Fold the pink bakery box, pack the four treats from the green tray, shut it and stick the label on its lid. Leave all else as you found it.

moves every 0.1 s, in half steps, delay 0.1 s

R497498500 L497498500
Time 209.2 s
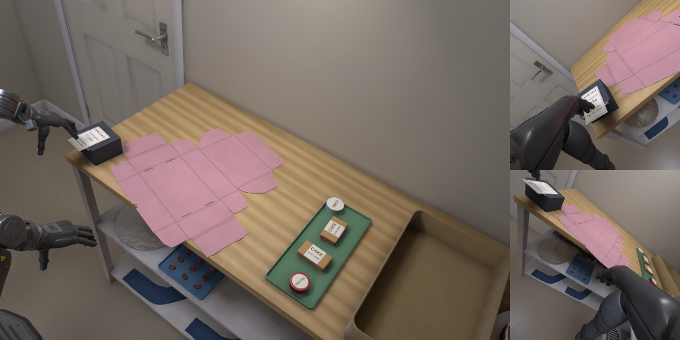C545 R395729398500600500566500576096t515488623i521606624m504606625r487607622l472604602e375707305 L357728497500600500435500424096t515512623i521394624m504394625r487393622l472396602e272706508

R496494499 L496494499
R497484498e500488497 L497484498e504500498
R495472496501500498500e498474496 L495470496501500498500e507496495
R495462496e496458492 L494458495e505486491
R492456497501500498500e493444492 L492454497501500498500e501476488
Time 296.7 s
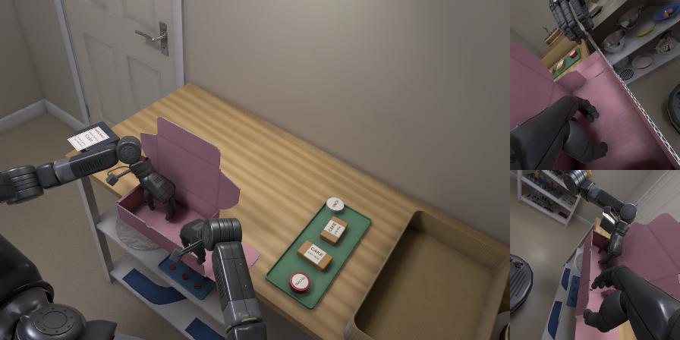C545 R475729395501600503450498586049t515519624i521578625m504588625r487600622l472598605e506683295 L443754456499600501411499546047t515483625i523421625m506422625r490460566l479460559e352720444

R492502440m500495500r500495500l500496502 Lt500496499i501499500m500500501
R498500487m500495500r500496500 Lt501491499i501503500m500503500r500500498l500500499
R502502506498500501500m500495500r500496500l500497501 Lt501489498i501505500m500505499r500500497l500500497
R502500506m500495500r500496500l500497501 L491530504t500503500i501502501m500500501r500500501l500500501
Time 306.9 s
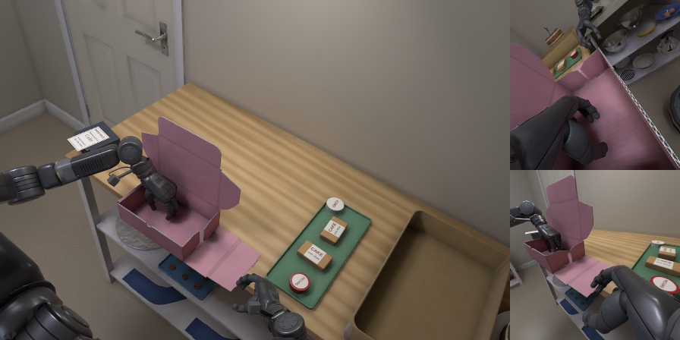C545 R507754383436571529525484595045t515517625i524578626m507576625r490540566l479539560e495702283 L444754456500600501411500545045t515483624i524424625m506423625r490460566l478461559e353721444

R475586506513514501500 L496500501
R479554505
R490522503 Lm501500500
Lm501500500
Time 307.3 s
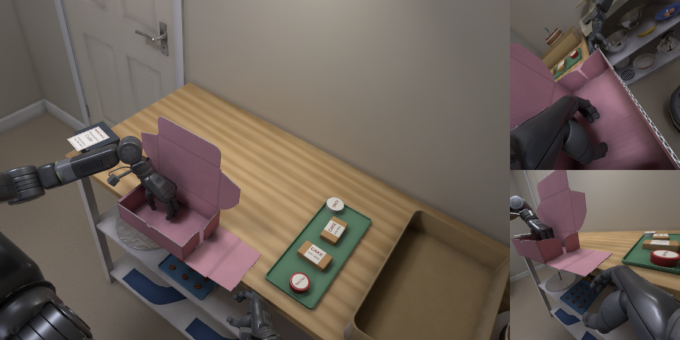C545 R504768384438568539533478592044t515517625i524576626m507576625r490540566l479539560e491710284 L444754456500600501411500545045t515483624i524424625m506424626r490460566l478461559e352721444

R498498501500500500500 Lm500501500
Lm499500500
Li499500500
L497506500
R495498503 L497514500
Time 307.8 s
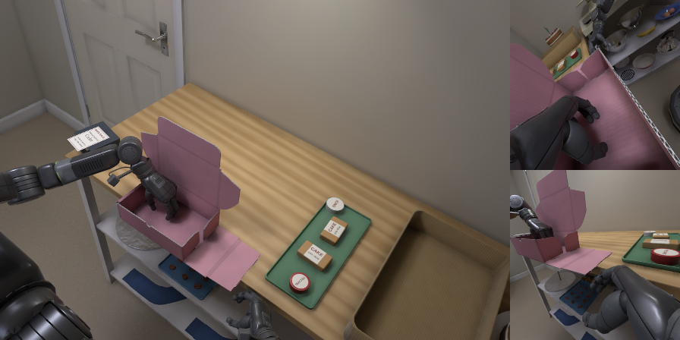C545 R504768384438568539533478592044t515517625i524576626m507576625r490540566l479539560e491710284 L444755456500600501411500545044t515483624i524424625m506424625r490460566l478461559e353721444

R479500522503500500500 L496522501t500499500
R460500543506498501500 L496528501
R459478546504494499500 L497530502i500499501
R475446535504488495500 Lm501498501
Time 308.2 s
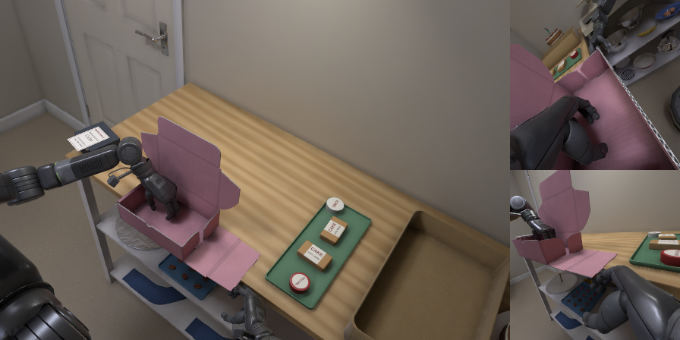C545 R498767389437567540532475592043t515517625i524576626m506575625r490540566l479539560e490713286 L444755456500600501411500545044t515484624i523425625m506425625r490460566l478461559e353721444

R494406529503476483500e535450507 Lt500497500i500498501
R495380531504464470500i500500499e543436516 Li500497501
R480370541508458460500e541442523 L494530502t500496500
R457376553513458456500e530464532 Li500496501
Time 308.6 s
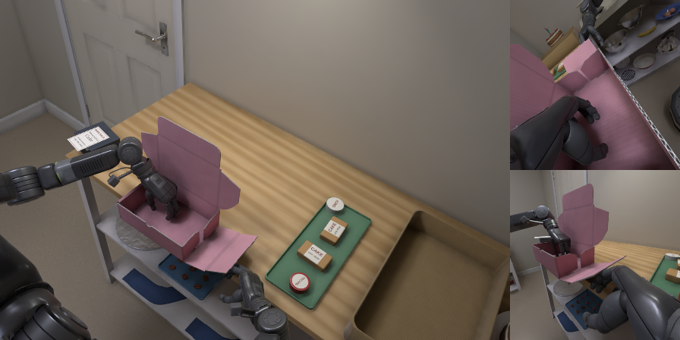C545 R496746395442576529507469595043t515517625i523575625m507576625r490540566l479539560e497702289 L444755456501600501411500545045t515485624i524426625m507425625r490460566l478461559e353721444

R432396570516458457500i500502500e525486553 Lt500495500
R414410583516456460500e523502577 Lm500497501
R409440589508454460500e520510608 Lt500495500i500495501
R413464591499452457500e516508631
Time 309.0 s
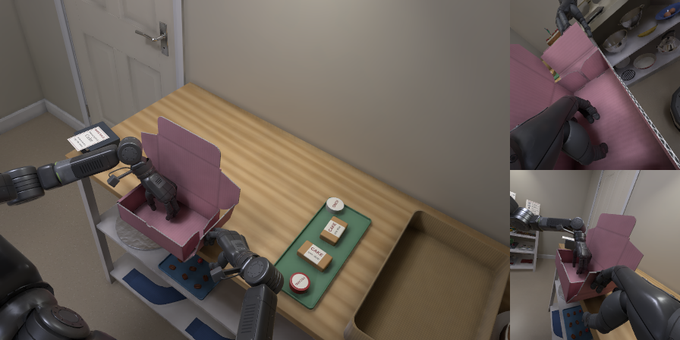C545 R481729409458588522470464588043t515518625i523576625m507576625r490540566l479539560e502701303 L444755456501600501411500545045t515484624i524425625m506424625r490460566l478461559e353721444

R431488583490452455500 Lt500494501
R449504570485452452500i501502501
R468518559481452449500 Lt499494500
R475528552477454447500 Li500495500
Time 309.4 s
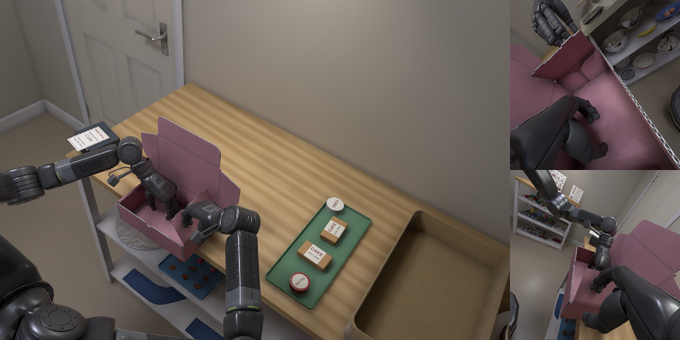C545 R472729422485599504434487574042t515518625i524573625m507576625r490540566l479539560e503700329 L444754456500600501411500545044t515483625i524425626m506424626r490460566l478461559e353720444

R487536544479460453500i500505501
R494538533485466462500i500505501
R502542520496478483500i500505500
R505542511505488504500i500504500
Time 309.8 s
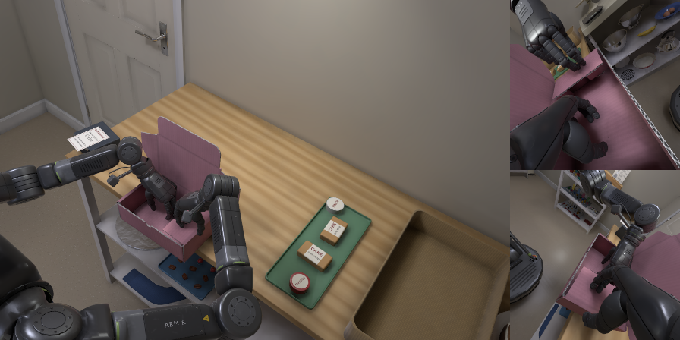C545 R470736428510599493418512556044t515518625i524577626m507576625r490540566l479539560e500697346 L444755456500600501411500545045t515482625i524423625m507422625r490460566l478461559e353721444

R506542505514496520500 Lt499495499
R503540505516500523500i500499500 Lm499500500
R502530503510500517500i500497500 Li499496501
R502516503504502509500
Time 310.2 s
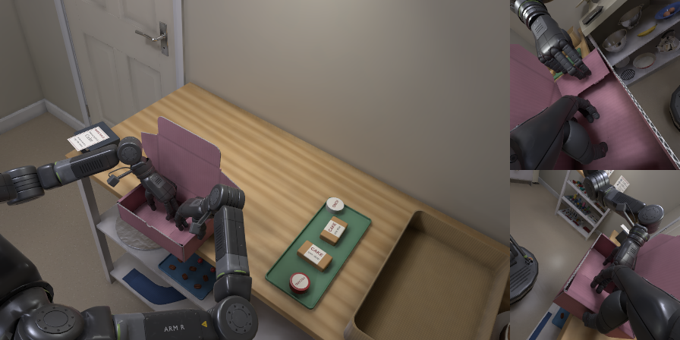C545 R470743429498600502417498555045t515517625i524578626m507576625r490540566l479539560e498703342 L444755456500600501411500545045t515483624i524424625m506423625r490460566l478461559e353721444

Rm500501501 Lm500500501
hold
Rm499501501 Li500496501
R503504500502500499500i500494500
R503508498508500494500 Lt499494500m501501501
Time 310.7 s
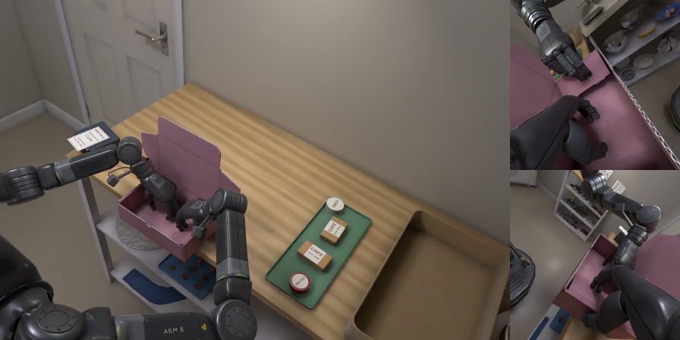C545 R470743429498600502417497555045t515516625i524576626m506577625r490540566l479539560e498703342 L444755456501600501411500546045t515483624i523424625m506423625r490460566l478461559e353721444

R504510495512500489500t500502500i499498500m500499500 Li500495501
R505512494515500487500t500508499i499497499m500496499r500500499l500500499
R505510494514502485500i499497499r500500497l501500497 Li500495501m500501500
R507512495514502485500t500508499i499495499m500496499
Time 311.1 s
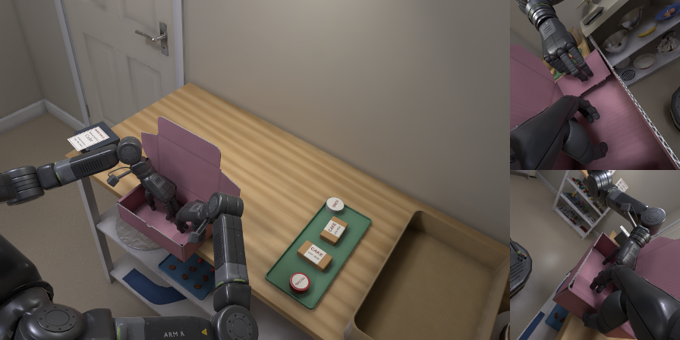C545 R471744429505599511416498555040t515519624i524575626m506575625r490540565l479539559e499704337 L444754456501600501411501545044t515483624i524424626m506423626r490460566l478461559e353721444

R505512497515502487500i499494499m500497499r500500497e509498471
R505512497515500487500r500501498l500501498e508500470
R507512495514502488500i500494500m500498500
R508512497509502489500r500501498
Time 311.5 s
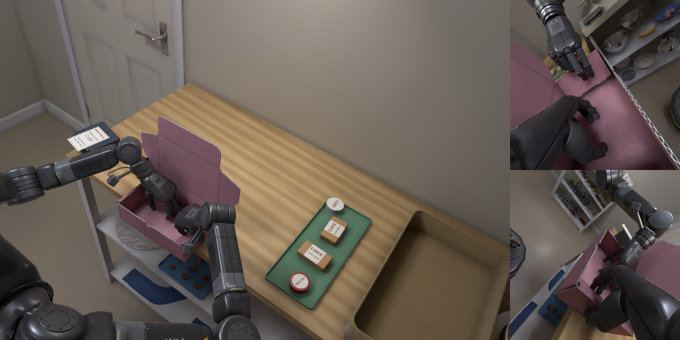C545 R471745428515597521417501555034t515523624i523573625m506572624r490541562l479540556e501704332 L444754456501600501411500545044t515483624i524424626m506423626r490460566l478461559e353721444

R508510497506502491500t501503499i500495499m500498500l500500499 Lt499493500
R506510498503502493500t501504500i499495499m500498500
R506510498503502493500t501504500m500498500 Li500495500
R509510499501502492500 Lt499494499
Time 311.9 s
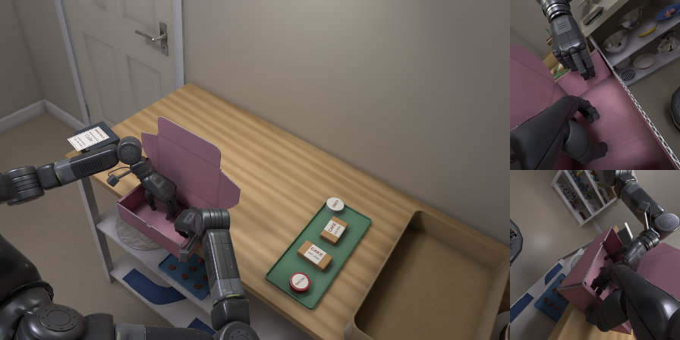C545 R472747427521595524417504556028t515527623i523569625m506570624r490541561l479540555e501705330 L444754456501600501411500545044t515482625i524424626m506424626r490460566l478461559e353721444

R507508500503502493500t500504499i500496500m500498500
R506504501t500504499i500495500m500497500
Rt500504499r499501499l500501499
R504502502t500505499i500495499m500497499
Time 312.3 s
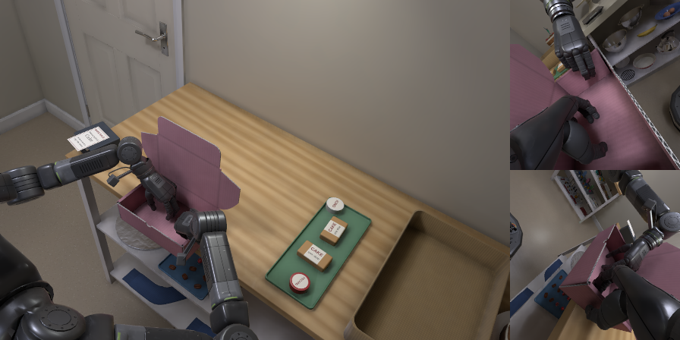C545 R473748427524594525418506557022t516530623i523567625m506567624r490541560l479540555e501705329 L444755456500600501411500545044t515482624i524423625m506424625r490460566l478461559e353721444

Rt500506499i499494499m500497499r500501498l500501498 Li501496501
Rt501508498i499493498m500496499
Rt501509498i499492498m500496499l501500500
Rt501510497i499491498m500495499r500499501l501499501 Lm500499500
Rt501511497i499491498
Rt501512497i499490498m500495499 Lt498494500
R506500501503498505500t501513496m500494498
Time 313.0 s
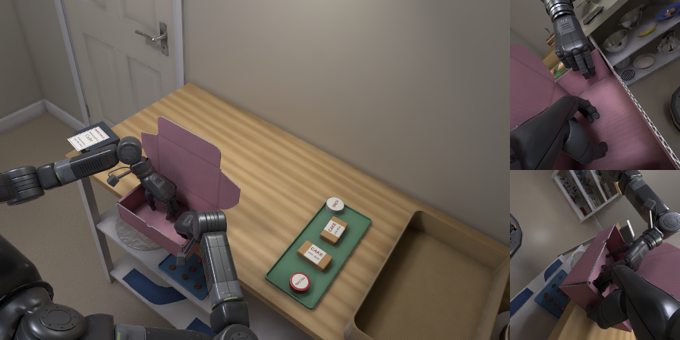C545 R473748427524594525418506557019t516532623i523566625m506565624r490541560l479540554e501705329 L444755456501600501411500545044t515482624i524423625m506424625r490460566l478461559e353721444

R507500500508494511500t501515495i499489497
R507498500510492517500t502517494i499487496m500492497
R506496501510492517500
R506494501510492517500t502517494i498486496m500491497 Li500496500
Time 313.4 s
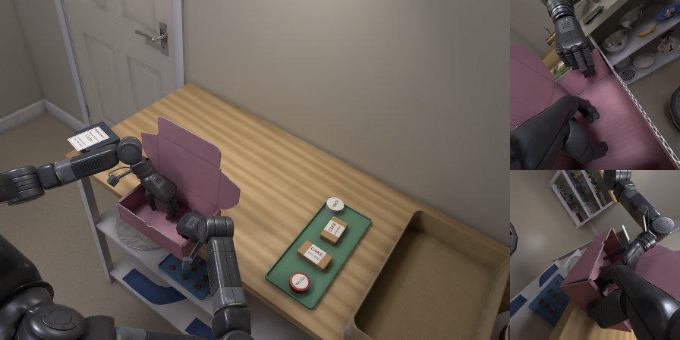C545 R473747427514594532416495554016t516533623i524566625m506564624r490541560l479540554e501706326 L444755456500600501411500545044t515483625i524424625m506423625r490460566l478461559e353721444

R506492501513492518500t501519494
R506492501513492518500t501520493i498485495m500491496r500501499
R506492501513494518500t501522492i498485495m499490496l500501499 Lt498495499m500501500
R503490500511492519500 Li500497501
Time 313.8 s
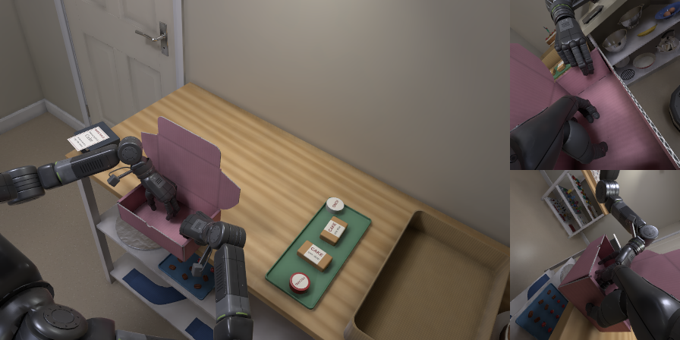C545 R474747426502592539415481548015t517533623i524564625m507563625r490542559l479540554e500709322 L444755456500600501411499545044t515483624i524424625m506423625r490460566l478461559e353721444

R503490500511492519500t501524491i497484495m499489496
R503490500513492518500t501525490i497483495m500488495
R503490500512492516500t501528489m500488495 Lm500500501
R503490500508494511500t502529487i498483494r499500499l500500499 Lt497493500
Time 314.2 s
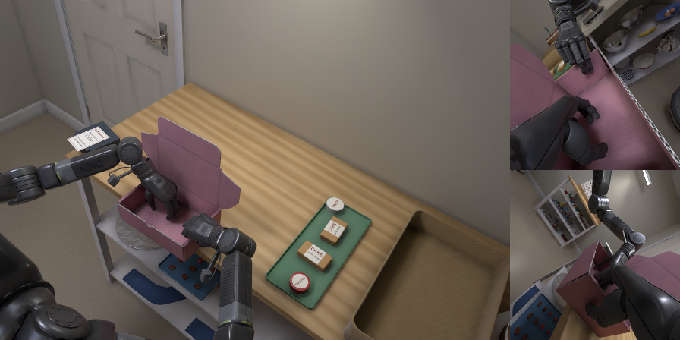C545 R474746426489588546415467542014t517533624i523563626m507561625r490542559l479541553e498712321 L444755456500600501411500545044t515483624i524424625m506424625r490460566l478461559e353721444

Rt502531486i498483493m499487494
hold
Rt501533485i497482493m499487493r500501499
Li500495501
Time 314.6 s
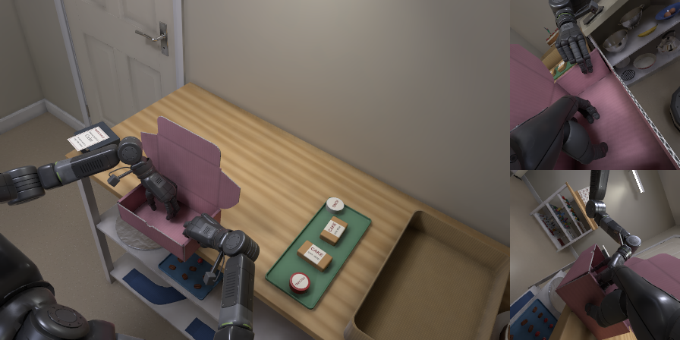C545 R474746426486587547416465540014t517533624i523562626m506561625r490542558l478541552e498713321 L444754456500600501411500545044t515483625i524424625m506424625r490460566l478461559e353721444

R498494501498502497500t501531486r500501499l500501499
R497496502491506487500t500525490i499486495m499490495r500500499 Lt497492499m500499500
R495498503485510479500t499521493i499488496m499493497
R493500505483510476500t499518494i499490497m499494498r500500499
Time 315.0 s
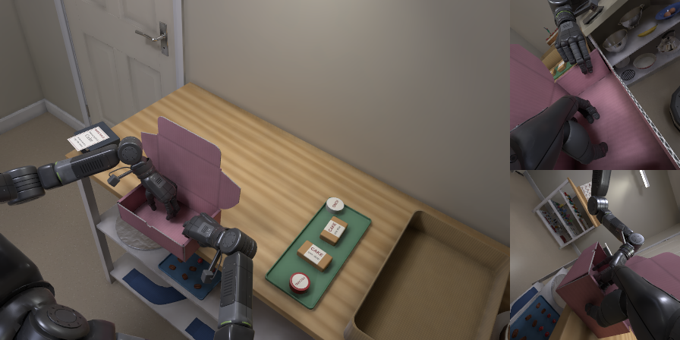C545 R474746427495590543415473545014t517532624i524562626m506561625r490543557l478542552e499710321 L444755456500600501411500545044t515483625i524424625m506424625r490460566l478461559e353721444

R495504503482512474500t498516494i499491497m500496498 Li500495501m500499501
R495508503483512473500t498515495i499493498m500497499
R495512503483512473500t498514495m500498499e508476526 Lt497493499
R496514505482510474500t499514496
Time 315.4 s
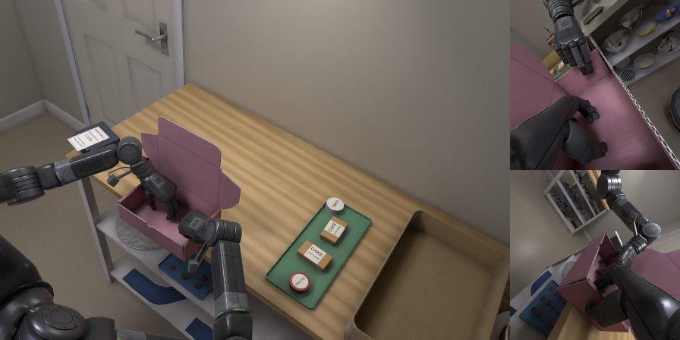C545 R473746427514593533416494554015t516531624i524561625m506560624r490543556l478542551e501705325 L444754456501600501411500545044t515482624i523424626m506423625r490460566l478461559e353721444

R500516503482508478500t500513496i499495498m500499500 Lm501500500
R501514502
R503514500494502495500
Ri500495499m500499500 Li501496501
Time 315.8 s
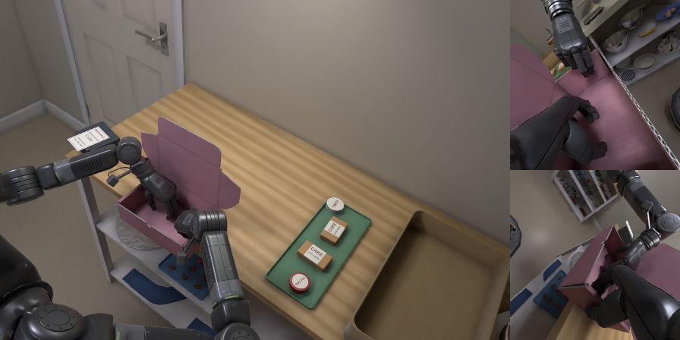C545 R473746427524594526418505557016t515530625i523561625m506561624r490543556l478542551e502703329 L444755456501600501411501545044t515482624i523423626m507423625r490460566l478461559e353721444

R504512499t500513496
Rt501518494i500494499m500498499 Li501497501
Rt502529489i498488497m500492497r500500501l501499501 Lt499496500
Rt505540480i497481493m499486493l501499500
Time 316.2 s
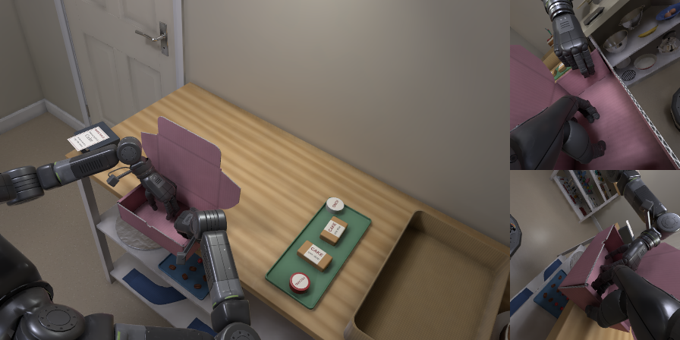C545 R473747427524594525418506557016t515531624i524562625m506561624r490543556l478542552e502703329 L444755456501600500411501545041t513479624i524424626m507424625r490460566l478461559e353721444

R504510499501498504500t505540479m499485493 Lt500498500
R506508498504496509500t505541479i497480492r500500499l500500499 Lt500499500m499500500
R506506498506494513500t505540479l500501499
R506504498506494513500r500501499 Lt501500501
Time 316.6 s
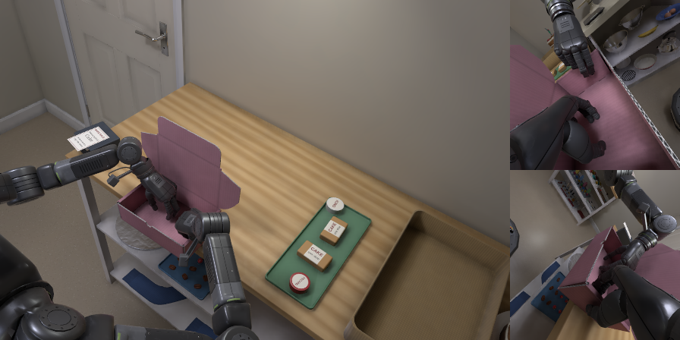C545 R473746427519594529417499556014t515532624i523562625m505561624r490542556l478541551e502704327 L444755456501600500411501545041t513480624i524425626m506424625r490460566l478461559e353721444

R504504499508494514500 Li501495501
R504502499509494513500 Lt501500501i501494500
R503500500509492513500 Lt501501500
R503498500508492514500t505537481m500484493 Lt501502500i500494500
